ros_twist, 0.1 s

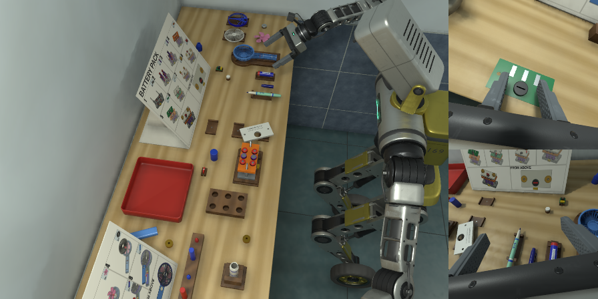R 458 -299 174, 76 30 -57, 37 -93 0, 110. L 406 718 41, 72 13 -69, 17 -99 0, 44. Base. Camera 428 860 1224, 10 -55 -83, -99 -17 -1

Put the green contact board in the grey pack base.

right_twist: {linear: {x: 0.000, y: 0.000, z: 0.000}, angular: {x: 0.00, y: 0.00, z: 0.00}}
right_gripper: {position: 0.110}
left_twist: {linear: {x: 0.001, y: 0.001, z: -0.071}, angular: {x: -0.01, y: -0.04, z: -0.01}}
left_gripper: {position: 0.044}
cmd_vel: {linear: {x: 0.000, y: 0.000}, angular: {z: 0.00}}
